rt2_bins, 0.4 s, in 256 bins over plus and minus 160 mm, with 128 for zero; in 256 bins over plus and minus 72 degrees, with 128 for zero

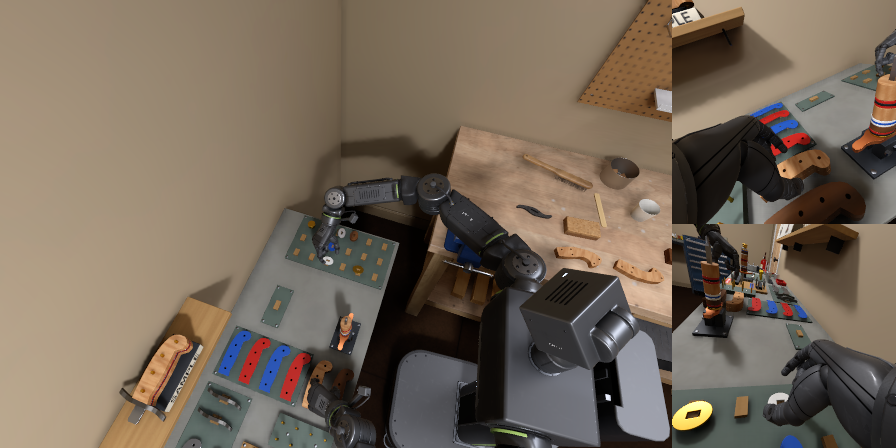R 566 -261 44, -33 28 -90, 59 81 3, 27, tips 13 12 104, 13 66 105, 6 37 62, -9 34 55, -18 33 50. L 475 122 83, 0 -40 -92, -99 12 -5, 24, tips 13 -14 104, 13 -64 106, 6 -36 62, -8 -34 55, -18 -33 50. Base. Camera 409 237 1122, 14 -50 -86, -97 -25 -1

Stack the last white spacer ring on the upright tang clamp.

0 129 127 127 128 128 129 167 128 128 128 128 128 128 128 128 128 128 128 128 128 128 128 128 128 128 128 128 128 180 128 128 128 128 128 128 128 128 128 128 128 128 128 128 128 128 128 128
